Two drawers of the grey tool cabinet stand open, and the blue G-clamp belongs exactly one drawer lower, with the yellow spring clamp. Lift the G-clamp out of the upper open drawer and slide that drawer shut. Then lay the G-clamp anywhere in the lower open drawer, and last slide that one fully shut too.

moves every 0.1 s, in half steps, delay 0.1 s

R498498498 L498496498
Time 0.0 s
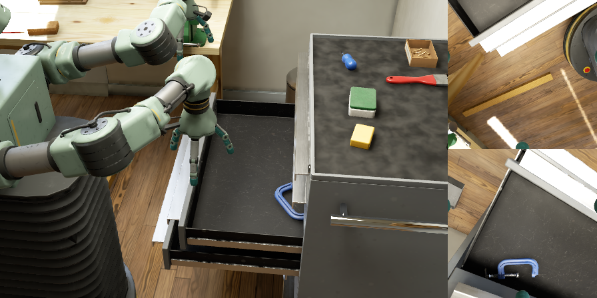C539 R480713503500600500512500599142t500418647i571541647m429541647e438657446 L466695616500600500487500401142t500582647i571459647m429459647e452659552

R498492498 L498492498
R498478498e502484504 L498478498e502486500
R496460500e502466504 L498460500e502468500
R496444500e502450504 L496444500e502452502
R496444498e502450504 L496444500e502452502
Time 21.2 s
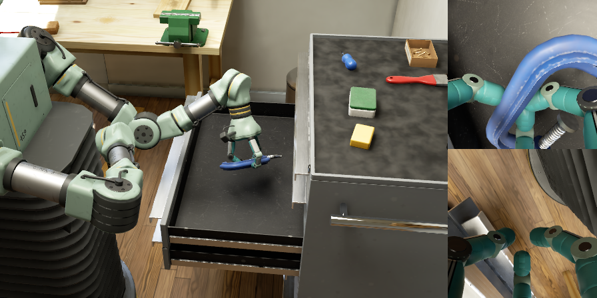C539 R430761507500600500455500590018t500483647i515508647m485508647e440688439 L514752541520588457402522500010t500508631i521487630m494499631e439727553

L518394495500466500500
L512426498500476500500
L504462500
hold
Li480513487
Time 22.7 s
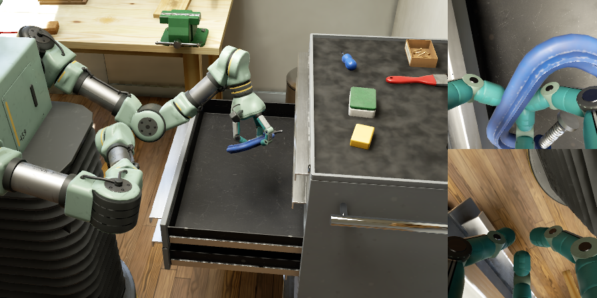C539 R430761507500600500455500590018t500483647i515508647m485508647e440688439 L519734540528588462405522479010t500508632i521487630m494500632e444719550

R548498493502502498500e498486486
R562498492504500496500 Li480513488m522508478
R576496488506500490500
R588496488508500486500
R604496485511500480500
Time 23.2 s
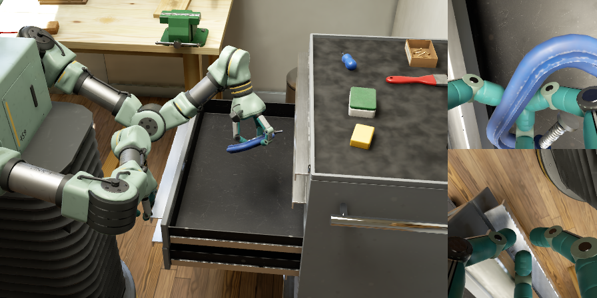C539 R442761505503600503456499590017t500485646i515508647m486510647e440685436 L519734540528588462405522479010t500508632i521487630m494500632e444720551

R616498485513500478500
R618498483513500476500t500497501
R620498483513500476500m498499500
R618498483513500478500m499500500
R618500483513500478500t500496501e494518492 Li480514488
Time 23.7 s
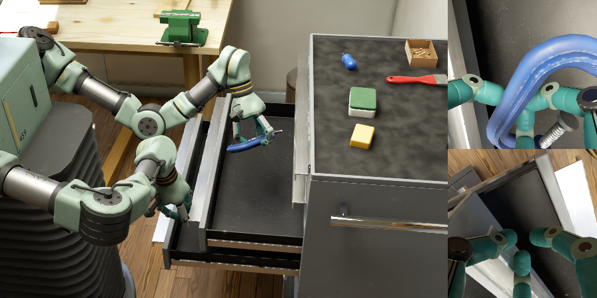C539 R466761502518598511455498590017t500485646i515508647m485508647e437686430 L519734540528588462405522479010t500508632i521487630m494500632e444719550

R616500483513500478500e494520494
R616500481513500478500t500495502e496522500
R614500481513500478500t500495502
R612500483513500478500
R604500485511500480500t500495502
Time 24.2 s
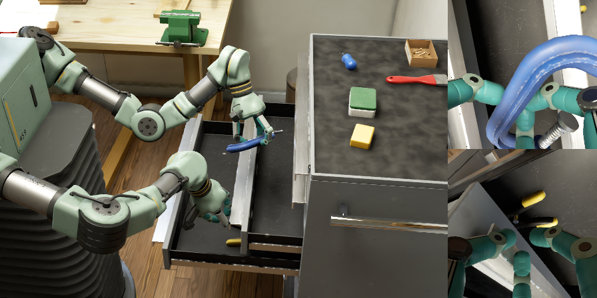C539 R493761499534592521455496589017t500484646i515508647m485508647e436690429 L519734540529588462405522479010t500508632i522487630m494500632e444719550

R594500485509500482500
R588498488510500484500t500495502
R582498490510502486500
R572498490508502488500
R560498492504500492500 Lm522508477
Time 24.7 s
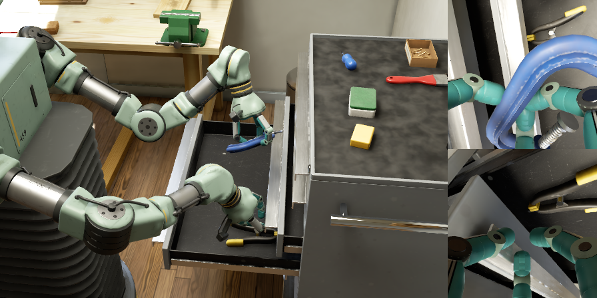C539 R518761496546584529455494589019t500483647i515508647m485508647e437696434 L519734540529588462405522479010t500508632i522487630m494500632e444720550

R546496493
R538496495t500497501
R528496497500500498500
R520496497t500497500
R510496500t500498500
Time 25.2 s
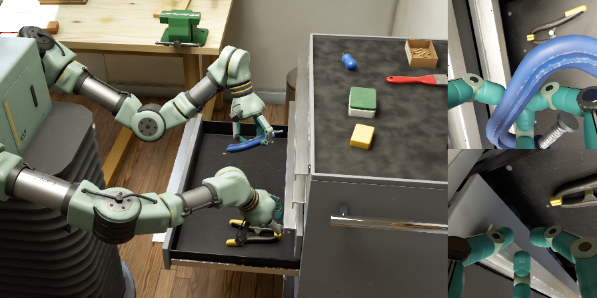C539 R528761494548582530454495589019t500482647i515508647m485508647e439698442 L519734540528588462405522479010t500508632i522487630m494500632e444720551

R502496500
Rt500501500
Rt500503500
hold
hold
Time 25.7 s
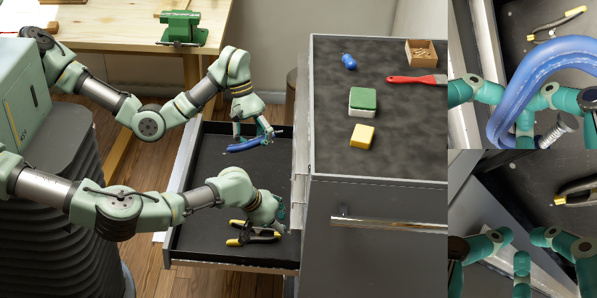C539 R529761494549582530454495589019t500482647i515508647m485508647e439698443 L519734540528588462405522479010t500508632i522487630m494500632e444720551

hold
Li480513488m523508477
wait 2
R474494503498500502500 L488510514
R448496507498500504500 L479530531502502498500e486530516
R414496512496500508500 L467556551e475550527
R392498519496500512500 L462572559502504498500e467558529
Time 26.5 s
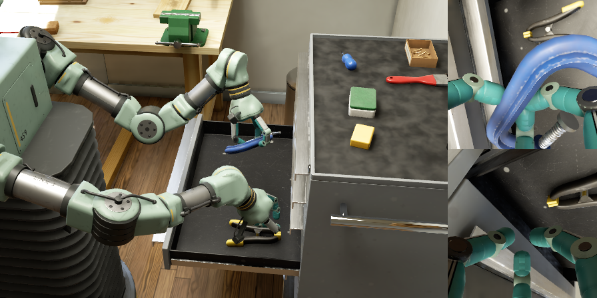C539 R524761495547583529454495589019t500483647i515508647m485508647e439697440 L517738544529588463405522480010t500508632i522487630m494500632e442722552

R379496521494500514500e487478452 L458582567502504498500e461560527
R375498522494500516500 L458584567502506498500e461556525
R374498520492500516500 L458584567m523508476e461550521
R372500520494500516500 L460584565504504500500e462544517
R374500520494500514500 L464590559504504500500e464538509
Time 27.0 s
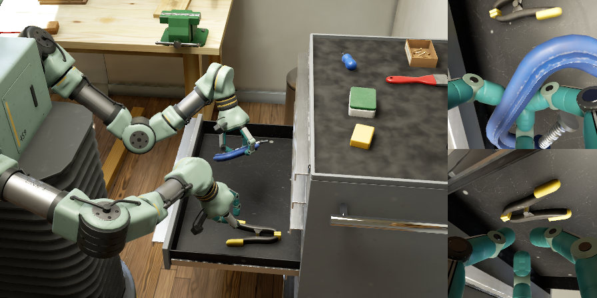C539 R497761499538589525455494589019t500483647i515508647m485508647e435693428 L508758558529588462404524483010t500508632i522487630m494499632e433736558

R373500522494500514500 L467594551504504498500e466532501
R375500522492500516500 L471598545502504498500e468526497
R375500522492500516500 L473598541502504498500e472522499
R374500520494500516500 L479588533e480516499
R374500520494500516500 L483574522
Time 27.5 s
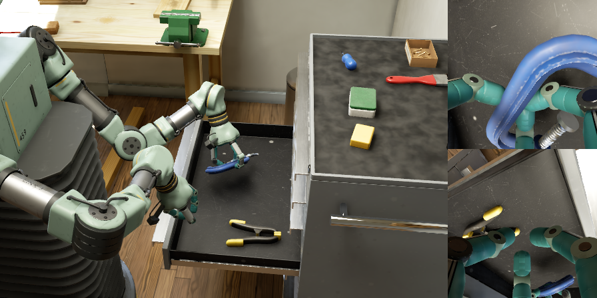C539 R468762504528594520456494590019t500483647i515508647m485508647e434691425 L502781570528588462404525487010t500508632i522487630m494499632e425744560

R376498519494500514500 L490550510
R375500522492500514500 L494532504504500500500i481514489
R374500520492500514500e513510534 L500522498512500508500
R378502519494500516500e513512540 L502520496522500517500
R398518517494500516500 L504516494529500521500i480513488
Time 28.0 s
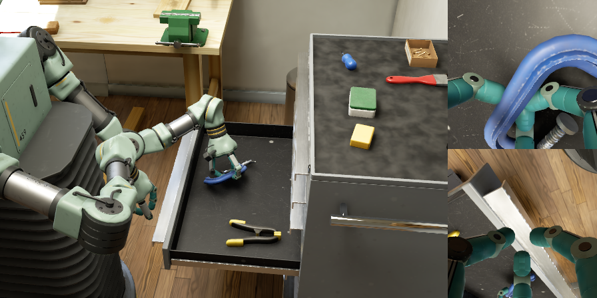C539 R439762508518597515457493590019t500483647i515508647m485508647e436692430 L500793572526590466403523488010t500508632i522488631m494499631e423746559

R424540512494500514500 L502514496531500523500i478512485m521509479
R466572507494500512500 L500512496533500523500
R500594500496500508500 L500510498533500523500
R516592498 L500514498531500523500
R514572496e484540496 L500520498529500521500t500489491i483510490m517507485
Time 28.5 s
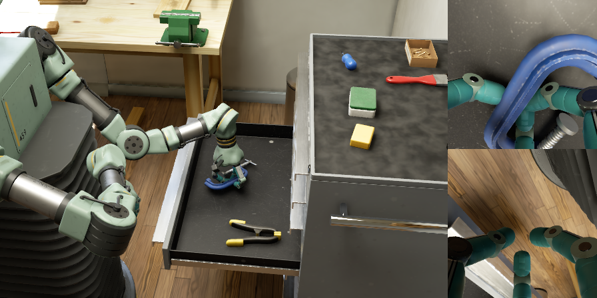C539 R428777510508599512458493591019t500483647i515508647m485508647e436702436 L501797571508599489401508492010t500508632i522487630m494499631e428741556

R508538498e492518498 L498514500518500515500t500496497i494504497m506503495
Re498504500 Lt500501500i500500501m499500500
R498500500500500500500 Lt500502500i501500500m498499500
Lt500503500i501499500m497498500
Lt500504499i502499499m497498499
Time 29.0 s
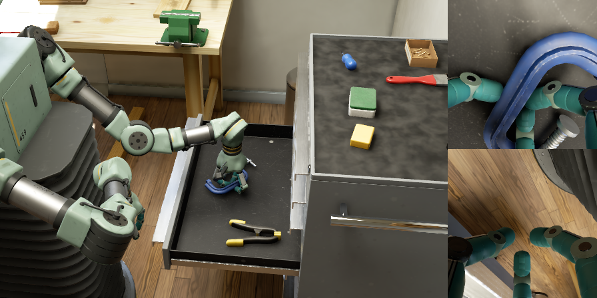C539 R430784510508599512458493590019t500483647i515508647m485508647e434707436 L500800572500600500400500492015t500510632i525486632m492499632e432737557

Lt500517501i510494510m484489500
Lt500520500i511494513m482487500
Lt500514500i510494511m486490501
L496500498t500505500i508495506m494495501
Li509493504
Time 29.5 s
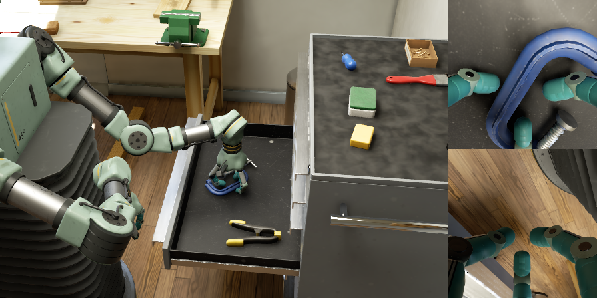C539 R430784510508599512458493590019t500483647i515508647m485508647e434707436 L501799572501600499400501492045t500530632i529484641m475487632e432737557

Lt500499500i510493504
Li512492504m500499500
Li513491504
Li514490504
Li515489504
L494506496502500502500i515489504
hold
L494508496i513490503
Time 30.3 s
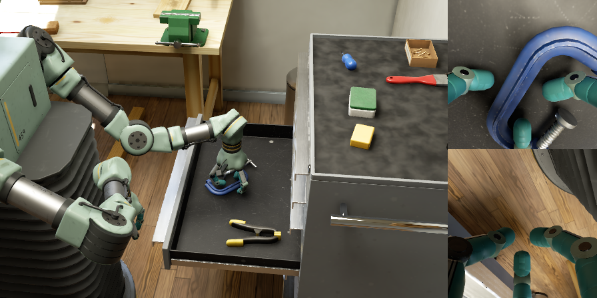C539 R430784510508599512458493590019t500483647i515508647m485508647e434707436 L501798572501600499400501492049t500529632i534480643m475486633e432737557

Li513491503
L496508496i513491503
L496506496
hold
L494506496i511492502
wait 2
Lt500500501i508494502
Lt500500501i507495501
Lt500501500i506496501
Lt500500499
R502498502 Li505497501
R502500502 Li504498502
hold
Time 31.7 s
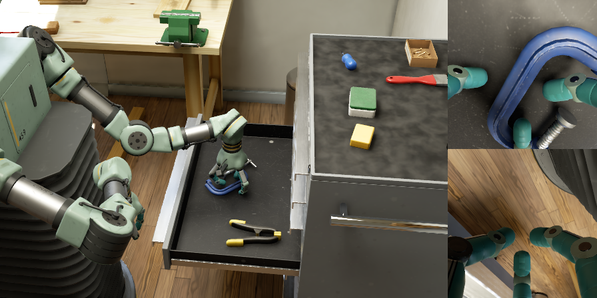C539 R430784510508599512458493590019t500483647i515508647m485508647e434707436 L501798572501600499400501492053t500529632i539477644m475486633e432737557

Li503499501
Li503499501
Li502500501
hold
Li501501501
hold
Li500501501
Li500502501
Li499502501
Li499503501
hold
Li498503501
Li498504501
hold
Li498504500
Li497505500
hold
Li497505500
hold
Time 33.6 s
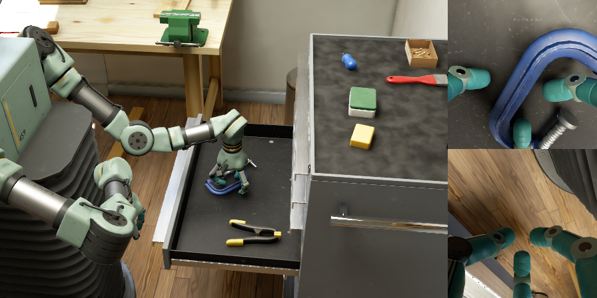C539 R430784510508599512458493590019t500483647i515508647m485508647e434707436 L501798571501600499400501492051t500529632i537478643m475486633e432737556

hold
hold
Lt500500501
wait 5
Li498503500
hold
hold
hold
hold
Li498502500
hold
hold
hold
Li499501501
hold
hold
hold
L494486500t500501499i493504491m499499500
L494464500t500504501i498501500m498499501
L496438500i496502493m496498501e504494500
R500496500 L496424500500500500500t500505504i502498501m493496507e508492502
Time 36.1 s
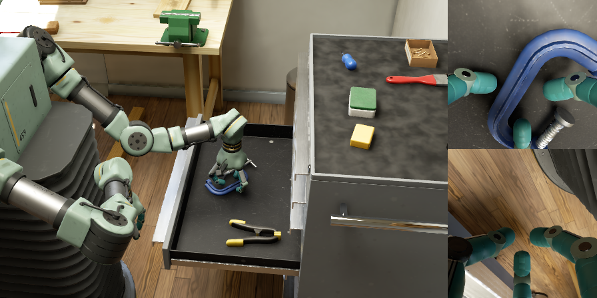C539 R430784510508599512458493590019t500483647i515508647m485508647e434707436 L501796572500600500400500492047t500530633i530483638m475485633e432737556

R514496498 L496424502500500498500t500509510i508495507m491495511e508494504
R530498497 L498426506498500494500t500512512m493496510
R548498493500500498500 L498422512498500492500m493496508
R560498490502500494500 L501412518498500488500
R576498488504500488500 L501408530500500484500
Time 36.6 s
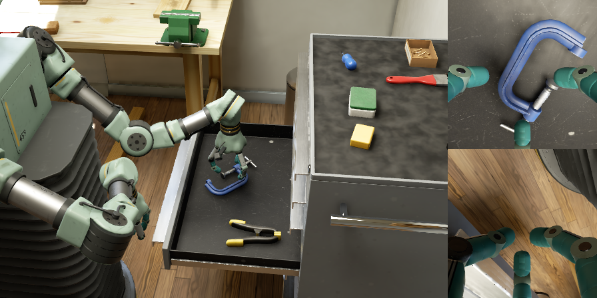C539 R435784509508599512458493591019t500483647i515508647m485508647e434706436 L501780573503600499400503492071t500544646i539477646m464479645e432737556

R588498488505500482500 L501410540499500482500
R608498487507500476500t500499500 L501422542498500484500e518476491
R618498485507500474500t500498500 L501438534498500488500e521468479
R620498485507502472500t500497500 L501462520e515474480
R620498485507502472500
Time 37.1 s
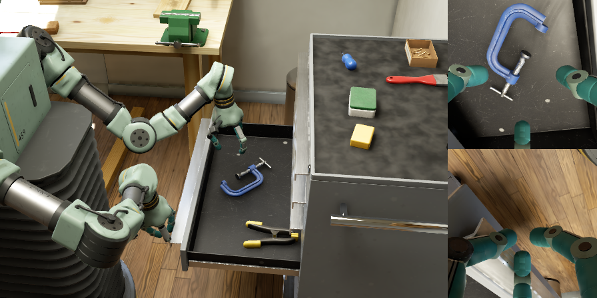C539 R455784507521597516458495590017t500485646i515508647m485508647e433705432 L502761580516599497402516492074t500545647i539477647m461477647e435733554

R618498483507500472500t500496501e498504498
R618498483507500472500 L496496500
R618498483507500472500t500496502
R618498483507502472500t500495502 L498496500500500498500
R616498483507502474500e501518520
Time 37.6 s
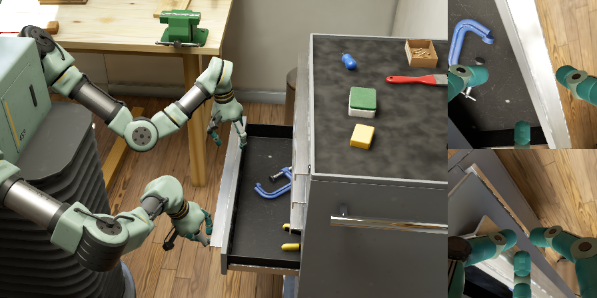C539 R483785504541589521458498591017t500485645i515508647m485508647e432707431 L502759582517599498402517492074t500545647i539477647m461477647e436732553

R614498483505502474500t500495502
R604496485505500476500
R596496487505500478500t500494503
R588498488505502480500
R582498488503502482500e509514546
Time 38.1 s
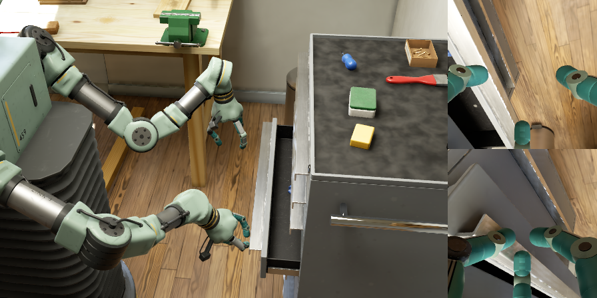C539 R507785501556580524458501591018t500484646i515508647m485508647e432712436 L502759582518598498402517492074t500545647i539477647m461477647e436732553

R572498490502502486500e513504550
R560498490502500490500
R548496493
R538496493t500496501
R530496495
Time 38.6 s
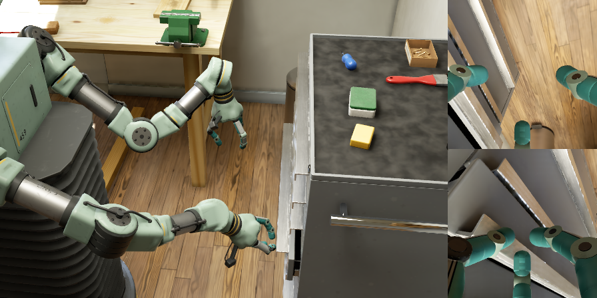C539 R525785498564572526459503591018t500483647i515508647m485508647e434713446 L502759582518598498402517492074t500545647i539477647m461477647e436732553

R522496497
R512496500
Rt500501500
Rt500503499
R494496500t500504499
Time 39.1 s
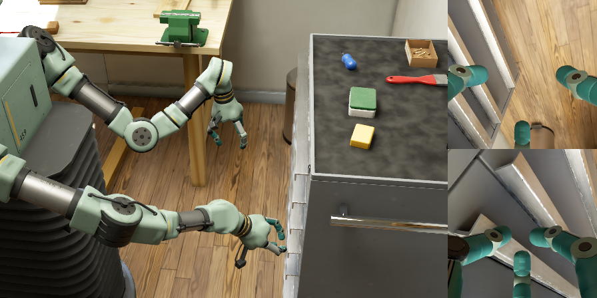C539 R531785498564572526459504591021t500479648i515508647m485508647e436712452 L502759582518598498402517492074t500545647i539477647m461477647e436732553

hold
R492496500t500497499i503502500m497502500
R480492501t500488500i511506500m489506500
R464486503t500480500i518510500m483510500
R442478506t500476500i522512500m479513500
R426472508
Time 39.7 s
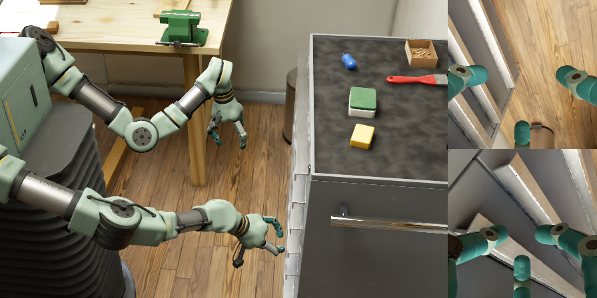C539 R528784498564572526459504591038t500472647i523513647m477513647e435712448 L502759582518598498402517492074t500545647i539477647m461477647e436732553

R430474508m490506500
R448478507e491496464
R470488505i501501500e498494484
hold
hold
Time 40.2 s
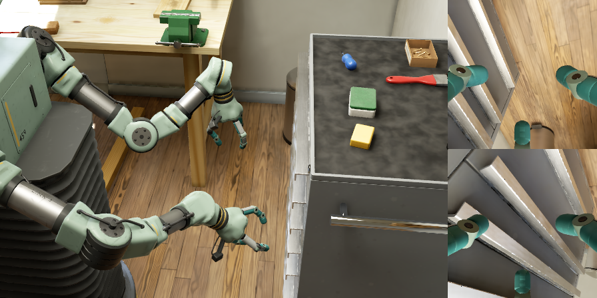C539 R516780499565572526459504591074t500455647i539522647m461523647e432712436 L502759582518598498402517492074t500545647i539477647m461477647e436732553

hold
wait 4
R496496498
hold
hold
R498498500
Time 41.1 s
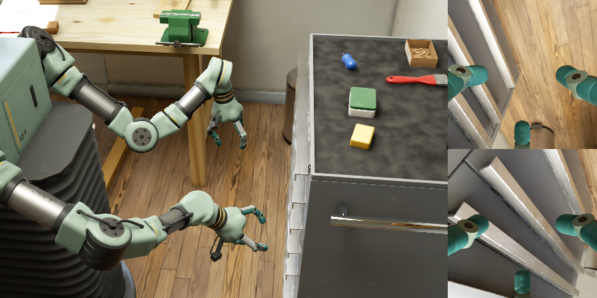C539 R515780499564572526459504591074t500455647i539522647m461523647e432711436 L502759582518598498402517492074t500545647i539477647m461477647e436732553

hold
hold
hold
hold
hold
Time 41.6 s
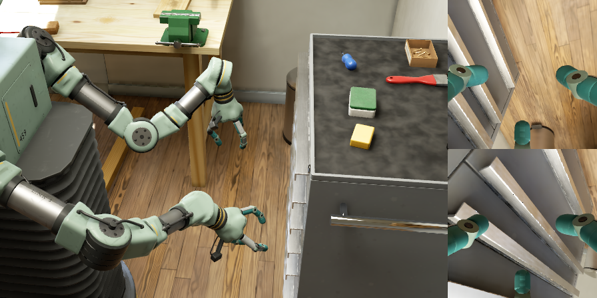C539 R515780499564572526459504591074t500455647i539522647m461523647e432711436 L502759582518598498402517492074t500545647i539477647m461477647e436732553

hold
hold
hold
hold
hold
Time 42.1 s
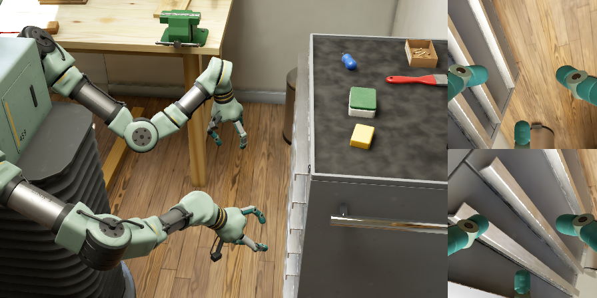C539 R515780499564572526459504591074t500455647i539522647m461523647e432711436 L502759582518598498402517492074t500545647i539477647m461477647e436732553

done
